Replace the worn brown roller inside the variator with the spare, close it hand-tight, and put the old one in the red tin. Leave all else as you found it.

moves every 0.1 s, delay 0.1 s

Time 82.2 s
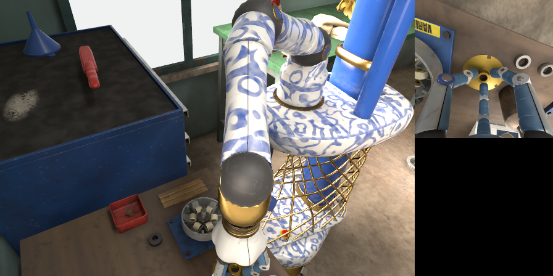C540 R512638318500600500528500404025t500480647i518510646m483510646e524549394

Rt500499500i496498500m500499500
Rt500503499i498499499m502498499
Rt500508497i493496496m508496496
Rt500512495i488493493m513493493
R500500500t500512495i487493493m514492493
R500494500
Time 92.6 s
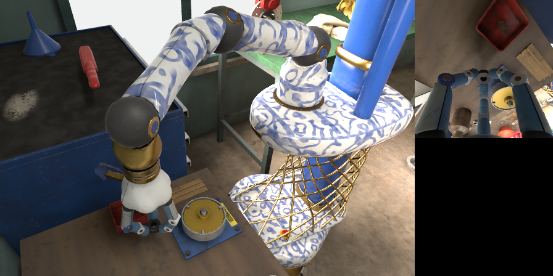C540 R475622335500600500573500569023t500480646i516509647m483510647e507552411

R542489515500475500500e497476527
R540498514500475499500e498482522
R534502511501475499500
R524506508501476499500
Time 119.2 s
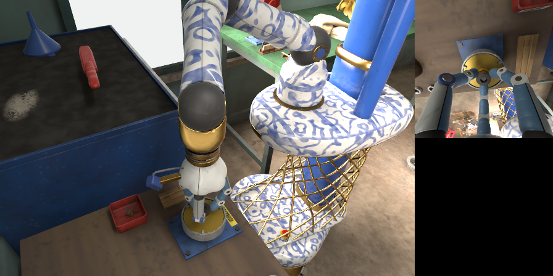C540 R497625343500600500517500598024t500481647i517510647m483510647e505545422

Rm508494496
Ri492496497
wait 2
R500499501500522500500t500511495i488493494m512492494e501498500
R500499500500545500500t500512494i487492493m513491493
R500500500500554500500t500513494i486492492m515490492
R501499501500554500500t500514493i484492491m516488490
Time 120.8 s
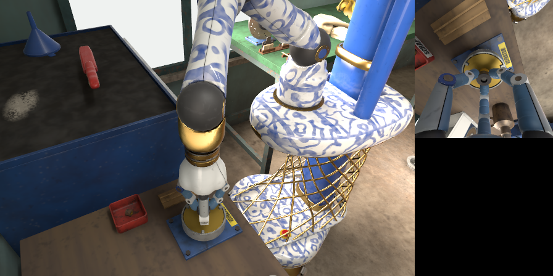C540 R497625343500600500576500436022t500481646i517509646m484510646e517533416

R500499500500554500500e509494495
R500499500500554500500
R500499500500554500500
R500499500500554500500
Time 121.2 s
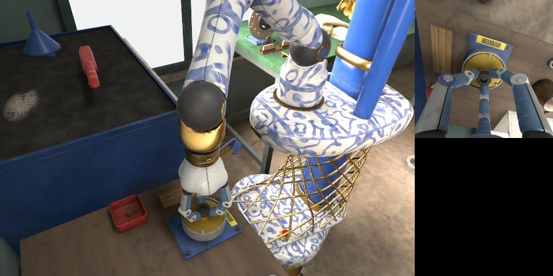C540 R497625343500600500514500401022t500481647i517509646m484510646e520531414

R500499500500554501500
R500499500501554501500
R500499500500554500500
R500499500500555500500
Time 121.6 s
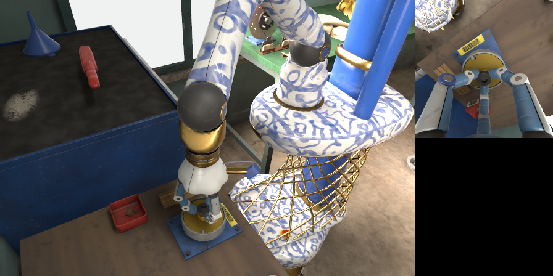C540 R497625343500600500437500422022t500481647i517509646m484510646e526528411

R500499501500554501500
R500499501500554501500e509497494
R500499500500554500500i480492489m517486489
R500499500500554500500
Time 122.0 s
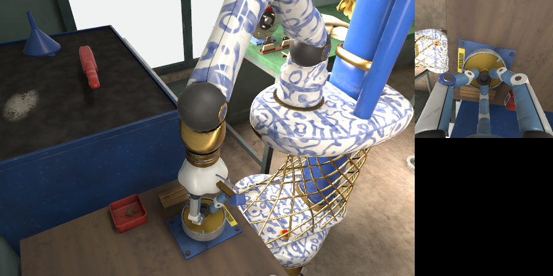C540 R497625343500600500400500494022t500481646i517509646m484510646e531527408

R500499501501555501500
R500499501501555501500
R500499500500554501500t500514494i482495491m514487491
R500499500500551501500t500511495i484497493m510488493
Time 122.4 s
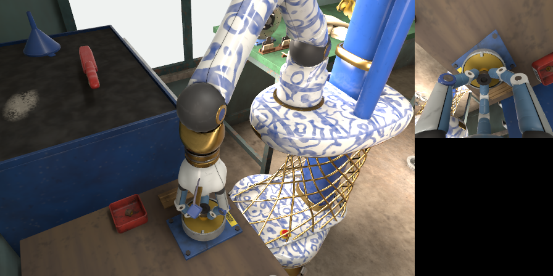C540 R497625343500600500428500569022t500482646i517508646m484510646e536526404

R500499501500532500500t500513494i482498492m511485492
R500500501500511500500t500514494i479497491m513483491
Rt500516492i477498489m514481489
hold
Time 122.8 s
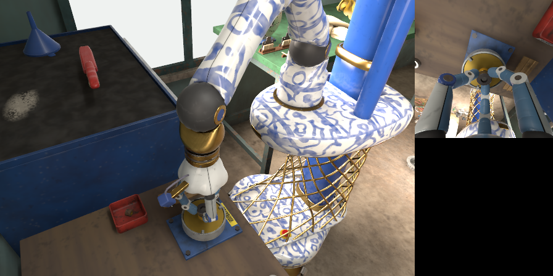C540 R497625342500600500468500595022t500481647i518506646m485512646e539526402

Rt500512495i484495493m512489493
Rt500504499i494499498m504495498
Rt500499500i500501500m499500500
Rt500499500i500501500m498500500
Rt500499500i501502500m498500500
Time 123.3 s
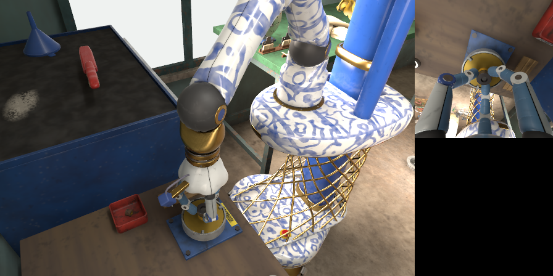C540 R497625343500600500468500595025t500479647i520506646m485513646e539526402

Rt500498500i501502500m498501500
Rt500495499i504504500m495502500
Rt500492499i505506500m493502500
Rt500494499i504505500m493501500
Rt500497500
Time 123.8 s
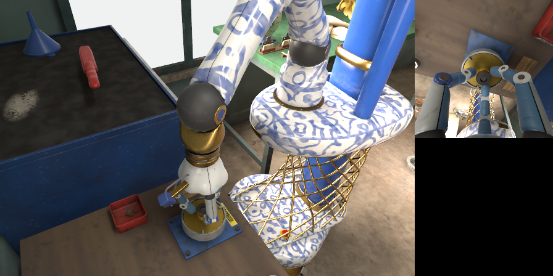C540 R497625343500600500468500595035t500474647i523510646m480515646e539526402

R500499500500497500500i501502500
R500500501500478500500i500501500
R501501501500458500500t500501500m500499500
R501501502500449500500
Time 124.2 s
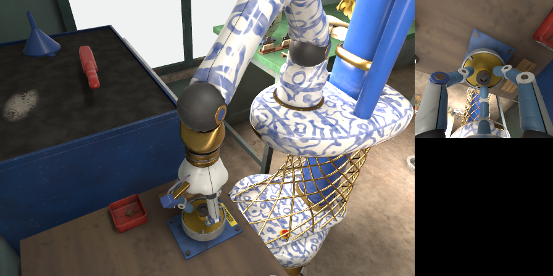C540 R497625343500600500455500590042t500471646i525514646m476515646e538526403

R501500502500451499500
R500500501500469499500
hold
hold
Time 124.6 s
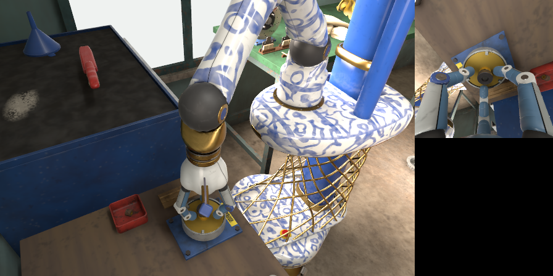C540 R497625343500600500410500544041t500472646i525514646m476514646e534526406

hold
hold
R499499499t500502500i498499500m502499500
Rt500504500i496498500m504498500
R500500500t500504500i496498500m504498500
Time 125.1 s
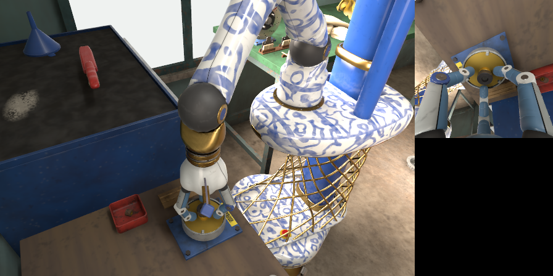C540 R497625343500600500410500544039t500473646i524513646m477514646e534526406

Rt500504500i496498500m504498500
Rt500504500i496498500m504498500
Rt500504500i496498500m504498500
Rt500504500i498499500m504497500
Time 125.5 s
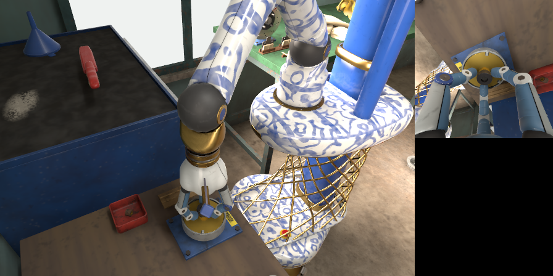C540 R497625343500600500410500544030t500478646i520511647m481511646e534526406

Rt500502500i500501500m504497500
Rt500499500m504497500
Rt500501499i498498499m501499499
Rt500505498i493495497m504497497
Rt500508497i490494496m507496496
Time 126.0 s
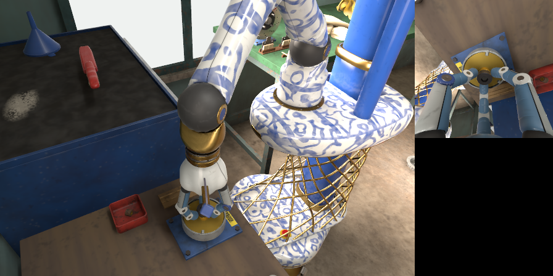C540 R497626343500600500410500544023t500480646i518511646m485509646e534526406

hold
Ri492495497
Rt500506498
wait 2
R500500500500511500500t500512495i485491492m514492493e499499501
R500500500500523500500t500520490i475485484m524487485
R500500500500527500500t500524486i469483478m528483479
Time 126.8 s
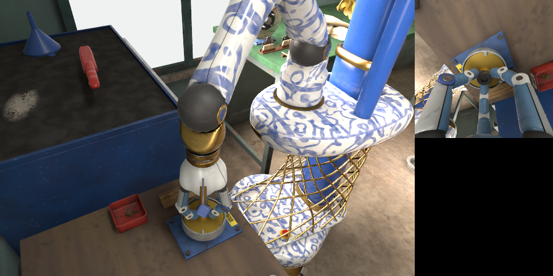C540 R497626343500600500419500558022t500481646i519508646m487510646e534526405

R501499500500527501500t500526485i466484476m528481477
R500499499500525501500t500529482i461484471m529477473
R499499499500522500500t500531480i456485467m530473470
R499499499500520500500t500532479i454486465m529471469
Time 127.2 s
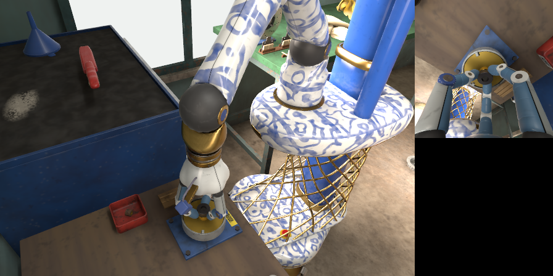C540 R498626343500600500442500581022t500482646i522504646m492513644e536526404

R498499499500518501500i453488465m527470469
R498498499500517501500t501531479i452490465m525468469
R498498499500517500500
R500498500500517500500t501532479i453493466m525464468
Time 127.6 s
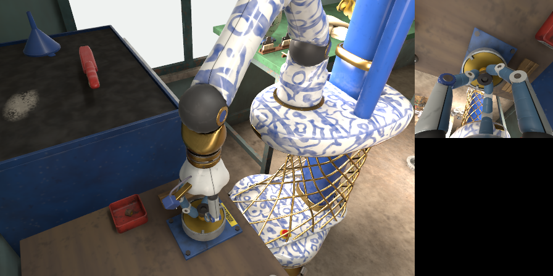C540 R497626343500600500468500595021t500483645i521500645m493516644e538526403

R500498500500516501500t501531479i454495467m525463467
R500498500500517501500t501531479i453497467m524461467
R501498500500517500500t501531478i453498467m523460466
R501498500501518500500t502531479i453499467m522458466
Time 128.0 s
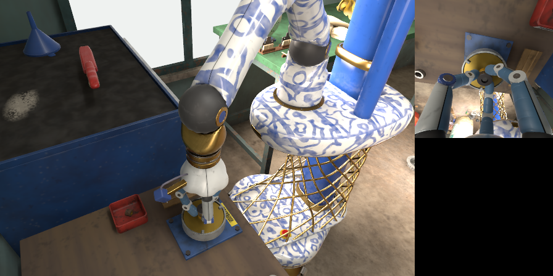C540 R497626342500600499492501600021t500483645i520500645m494517644e540526401

R501498501501519500500t502531479i452500467
R500498501500520501500t502531479i451501466m522457465
R500498501500519500500t502524485i457495471m524464468
R502498501500512500500t501509496i487501495m512485491
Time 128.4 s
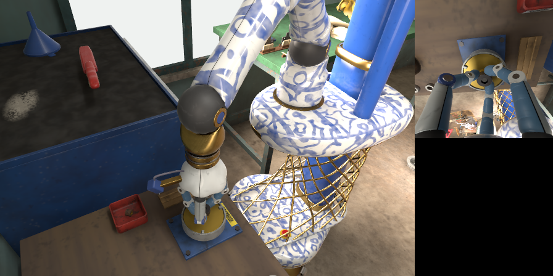C540 R497626342500600500520500598020t500483645i518498644m494518644e541526400

Rt500499500i503502501m500499500
Rt500499500i504504501m498499500
Rt500499499i503504501m497499500
Rt500499499i502503500m497499500
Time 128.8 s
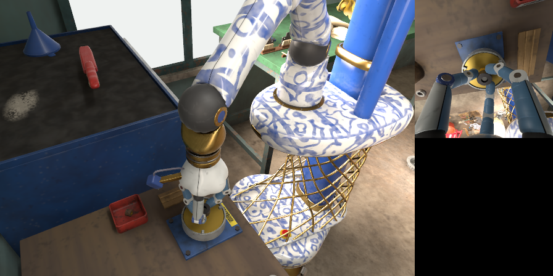C540 R497625342500600500524500597027t500480646i523500645m493518644e542526400

Rt500495500i504506501m492501501
Rt500490501i507509501m484501502
Ri503511501m485499502
Rt500496500i500508500m490498501
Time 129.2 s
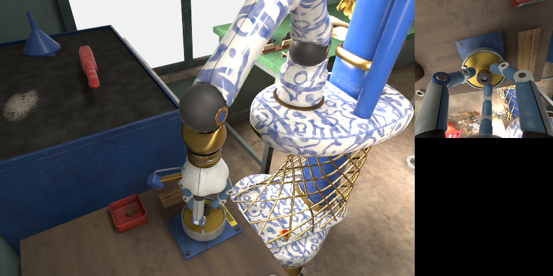C540 R498625342500600500523500597039t500472646i528507646m482518646e542526400

R500500500t500499500i498505500m495497500
Ri499503500
hold
hold
R499490500
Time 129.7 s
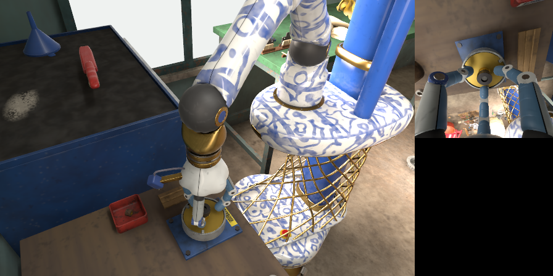C540 R498625342500600500523500597044t500470646i526514646m475515646e542526400

R497480501
R498470501
R499464500
R500461500
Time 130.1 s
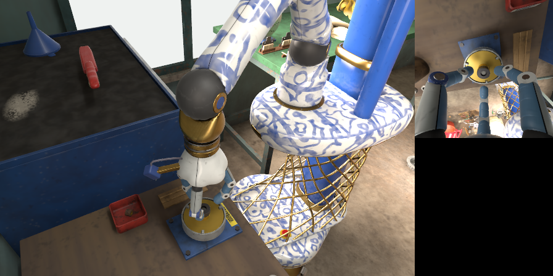C540 R497616343500600500523501597044t500470646i526515646m475515646e544522403

R500462500
R500462500
R500465500
R500478500
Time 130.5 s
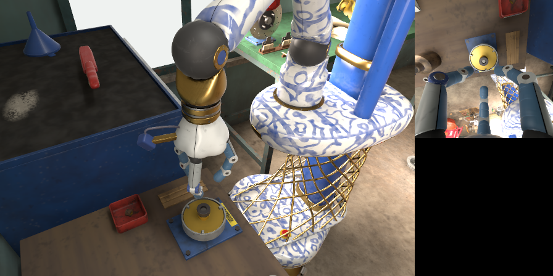C540 R497599343500600499523501597044t500470646i526515646m475515646e546519406

R500493500501501500500
hold
R500500500
hold
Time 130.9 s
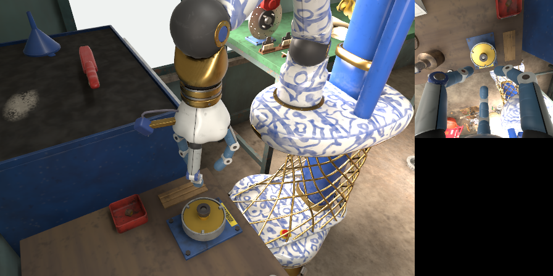C540 R497595343500600500524500597044t500470646i526515646m475515646e546519406

hold
hold
hold
hold
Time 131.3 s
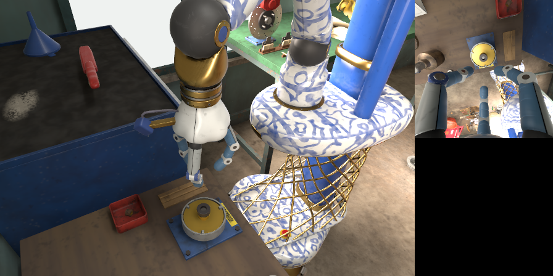C540 R497595343500600500524500597044t500470646i526515646m475515646e546519406

hold
hold
hold
hold
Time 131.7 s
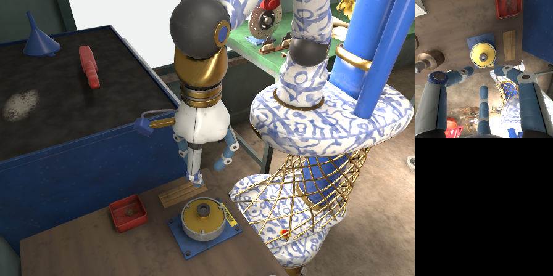C540 R497595343500600500524500597044t500470646i526515646m475515646e546519406

done
